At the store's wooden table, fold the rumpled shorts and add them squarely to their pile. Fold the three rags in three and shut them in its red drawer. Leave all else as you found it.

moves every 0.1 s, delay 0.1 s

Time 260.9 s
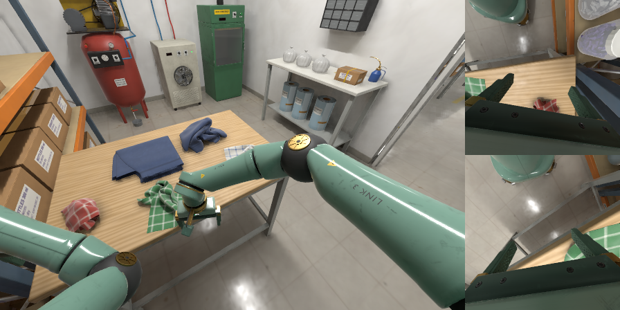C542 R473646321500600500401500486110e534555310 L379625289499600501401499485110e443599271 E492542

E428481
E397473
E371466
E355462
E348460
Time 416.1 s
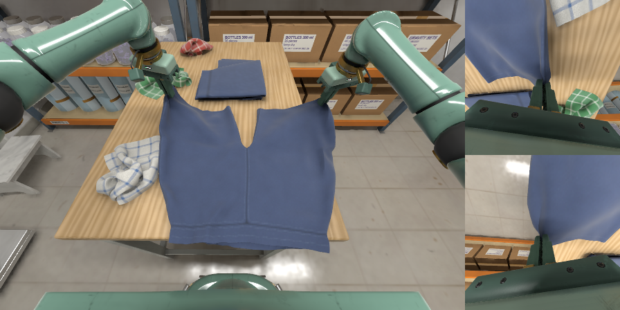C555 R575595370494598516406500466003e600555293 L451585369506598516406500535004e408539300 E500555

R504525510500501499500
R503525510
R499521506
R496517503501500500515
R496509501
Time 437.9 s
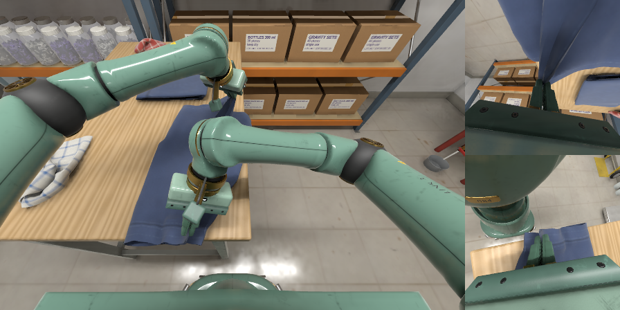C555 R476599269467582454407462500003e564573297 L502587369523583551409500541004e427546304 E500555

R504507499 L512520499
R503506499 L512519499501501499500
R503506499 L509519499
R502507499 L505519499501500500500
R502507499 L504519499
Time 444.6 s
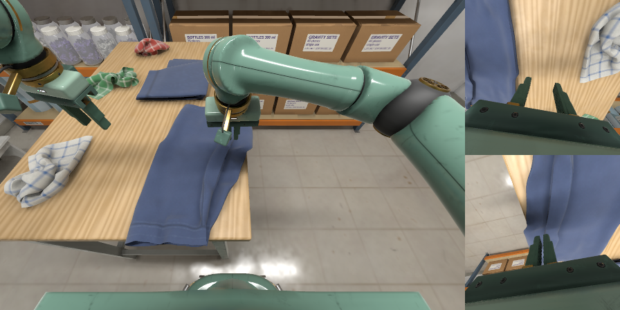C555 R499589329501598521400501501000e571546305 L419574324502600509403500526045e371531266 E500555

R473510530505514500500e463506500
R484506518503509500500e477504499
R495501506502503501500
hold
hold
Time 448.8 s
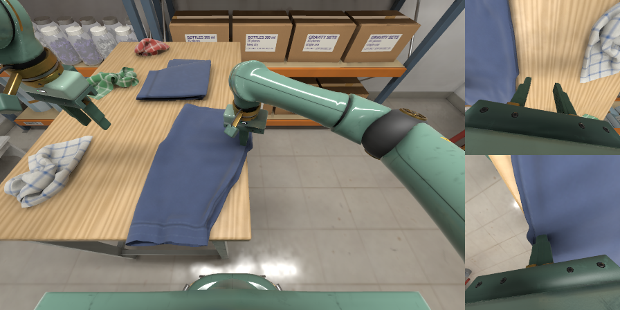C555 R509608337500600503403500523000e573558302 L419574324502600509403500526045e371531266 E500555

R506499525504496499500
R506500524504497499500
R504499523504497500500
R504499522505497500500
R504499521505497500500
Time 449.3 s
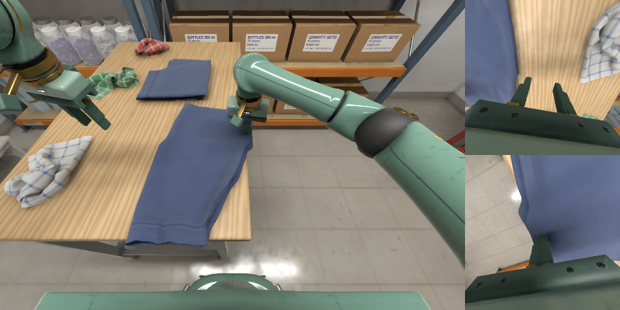C555 R512608351502600510401500516000e569558303 L419574324502600509403500526045e371531266 E500555

R504499521505497499500
R503499521505497499500
R503499521504497500500
R504499521504498500500
R505496518505497500500
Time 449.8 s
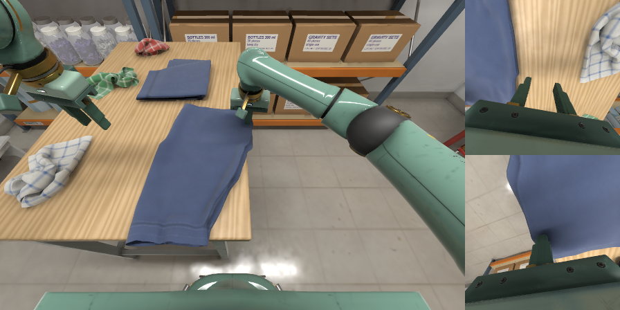C555 R514608363502599517401500511000e564557303 L419574324502600509403500526045e371531266 E500555

R510482507505496500500
R516467495504495500500
R519460489504495500500
R519462485503494499500
R517472476500493499500
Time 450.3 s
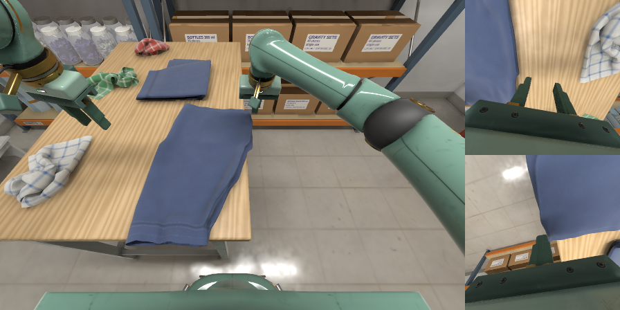C555 R521594364500597525400499502000e577552303 L419574324502600509403500526045e371531266 E500555

R516483466498492500500
R516487461497492500500
R516488461496492499500e529495490
R516489460496491499500
R516489460496491499500
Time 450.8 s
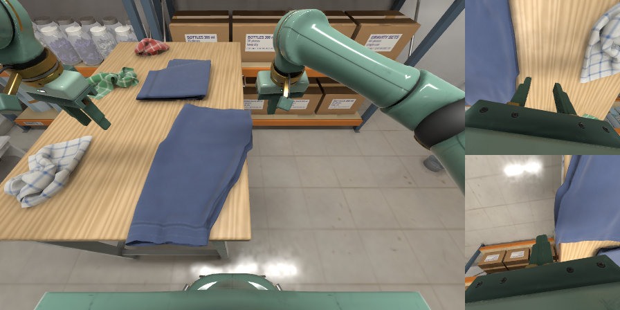C555 R529585347497597523401500488000e591549299 L419574324503600509403500526045e371531266 E500555

R516489460496492499500
R515490463496492499500
R509494476
hold
R501500498498500500500
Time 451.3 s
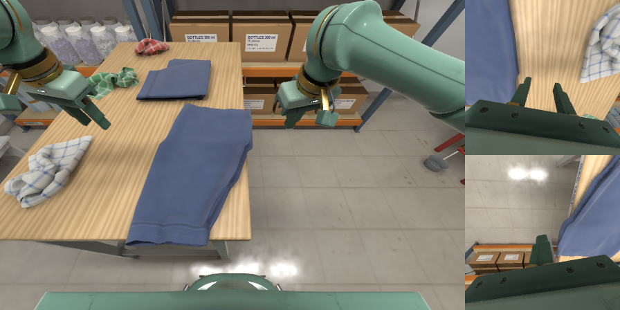C555 R536580329495598518403500474000e604544293 L419574324502600509403500526045e371531266 E500555

hold
hold
hold
hold
B499501500
B494507500
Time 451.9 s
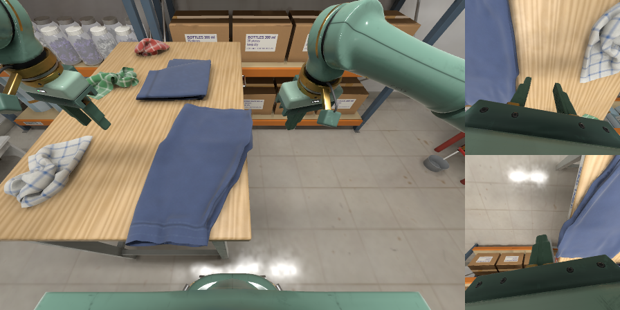C555 R537580329495599517403500474000e604544293 L419574324502600509403500526045e371531266 E500555

R499499499 B488515500
B483522500
B478529500
B474533500
B472536500
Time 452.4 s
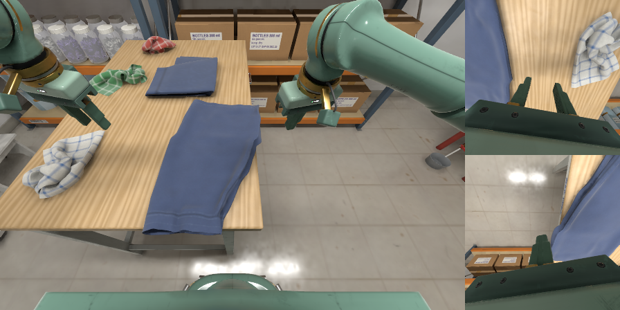C555 R537580328495599516403500474000e604544293 L419574324502600508403500526045e371531265 E500555

R500499499 B471538500
B471537500
B473534500
B476530500
B481524500
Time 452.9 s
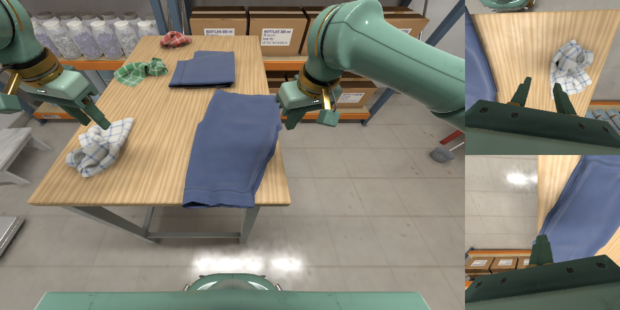C555 R537580329495599517403500474000e604544293 L419574324503600509403500526045e371531266 E500555

B487517500
B493510500
hold
hold
hold
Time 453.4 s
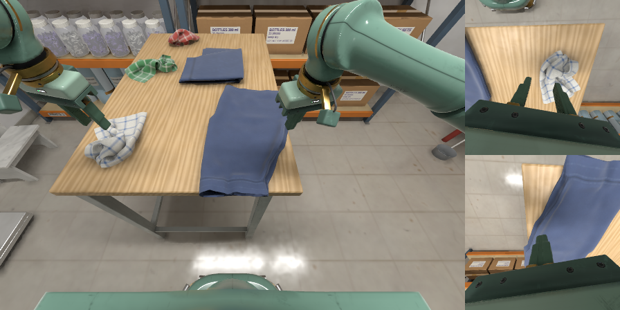C555 R537580329496599517403500474000e604544293 L419574324503600509403500526045e371531266 E500555

hold
hold
R495502497499501500514 L503502497503507500500
R490504494498502500518 L506504495506514500500
R487503492498503499500 L506505494506516500500
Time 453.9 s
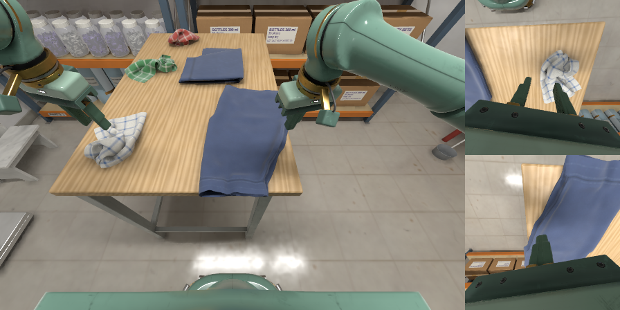C555 R536581328495599516403500475000e603544293 L420574324503599510405500530045e371532265 E500555

R487503493498503499509 L505505494506516500500
R488504494498503500500 L506505493507517500500
R488504493498503500509 L506504493507517500500
R488504492498502500500 L507504493506516500500
R487504492498502500509 L507504494506516499500
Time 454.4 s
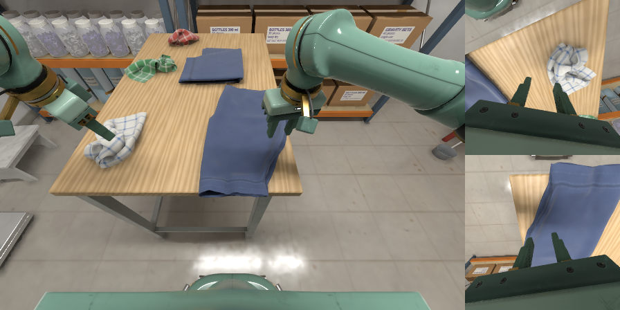C555 R529583325497599512402500481036e598543297 L423577321507597521419494558045e368535259 E500555

R488504493497503500500 L507505494506517499500
R488503493497503500509 L506505494507516500503
R488504493498502500500 L506505493507516500500
R488504493498502500509 L507504493506516500500
R488504493498503500500 L507504493506516500500
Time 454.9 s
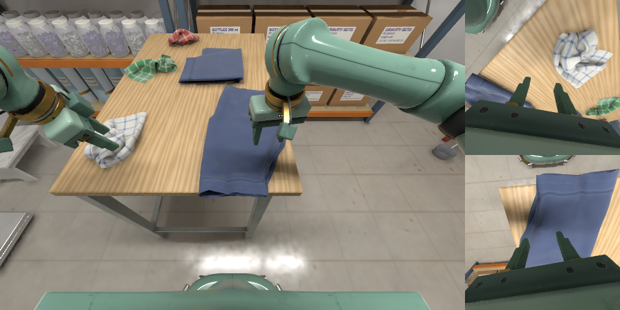C555 R521586320498600507401499485063e591542300 L427580317517594530443484581048e365537252 E500555

R488504493498503499509e488503505 L507504493507516500500
R488504493498503499500 L507504493507517500500
R487504493498503500509 L507505493506517499500
R487503493498502500500 L507505493506516499500
R488503493498502500509 L507504493507516500500
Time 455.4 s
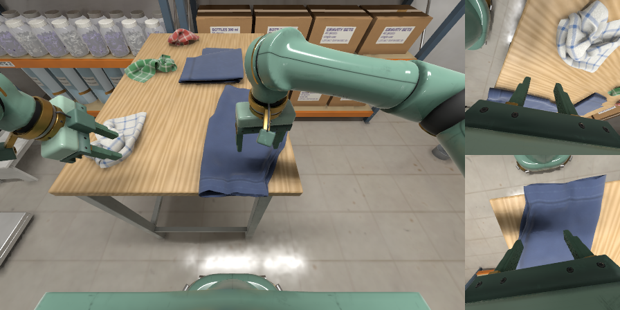C555 R515588317500600504400500491081e586542302 L431583314526590534468475591048e364538246 E500555

R488504493498503500500 L507504492507516500500
R489505493498503500500 L507504493506516500500
R491506494 L509505492506516500500
R494508495499501500500 L511505491507516499500
R495509496 L511505490508516499500
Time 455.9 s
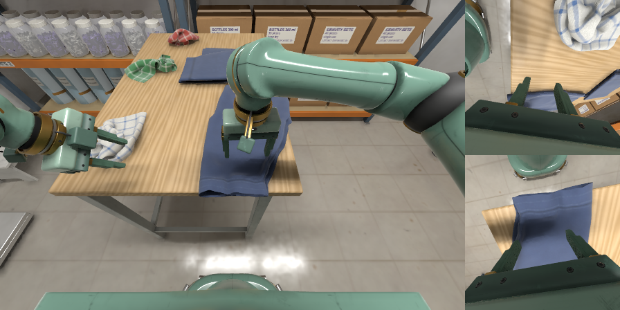C555 R509591314500600500400500495090e580543304 L435585310537586535497463593048e363537241 E500555

R495509497500501500500 L511505490508516499500
R495508496 L511505490508515499500
R496508496 L511505490508515499500
R496509496500501501500 L512505490507516499500
R495509496 L511505490507516499500
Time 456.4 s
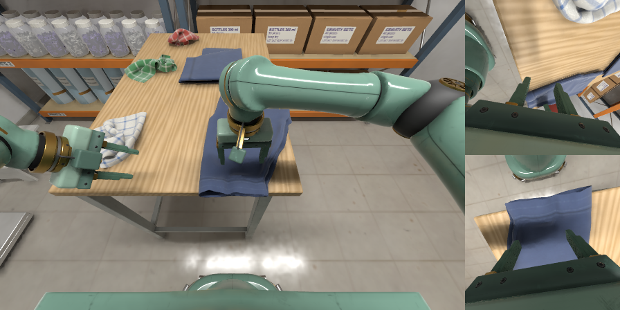C555 R506596312500600500400500497090e578547304 L442589304550579535526448581048e362537236 E500555

R495509496501501500500e495510499 L511505490508516499500
R495509496 L511506490508515499500
R495508497500501500500 L511505490507515499500
R496509496 L512505489507516499500
R496509496500501500500 L512505489508516499500
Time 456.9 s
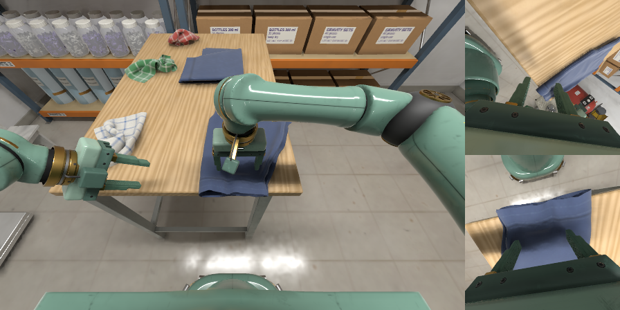C555 R504601310500600500400500499090e575551304 L448592299560574530545438564048e362538235 E500555

R496508497 L510505490507515499500
R497505498500501500500 L506503494504509499500
L502501498
hold
L500499499500500500500
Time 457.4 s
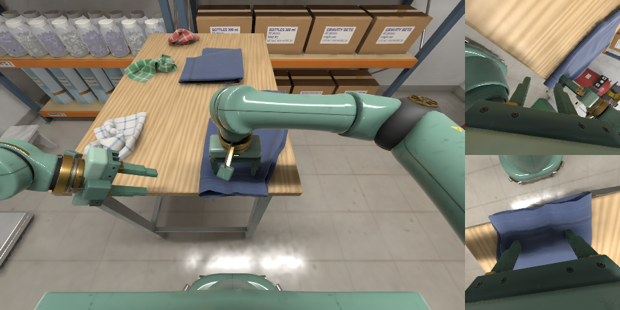C555 R502605309500600500400500500090e574553303 L452594295566571524555432548048e362539236 E500555

R500500499
R500504499
R500508500
R500510500
R500510499
R501506494
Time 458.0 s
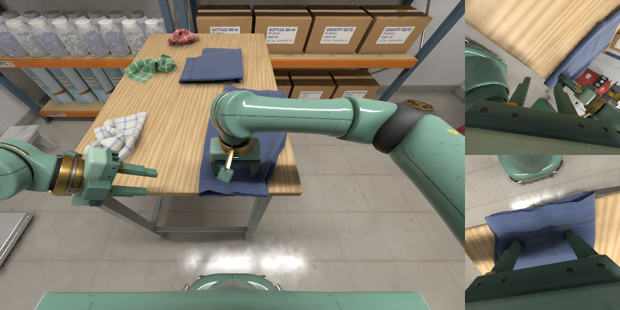C555 R502608309500600500400500500090e574556303 L452594295566571524555432548048e362538236 E500555

R501502489
R500501486
R500501485
R500501485e500504499
R501500486
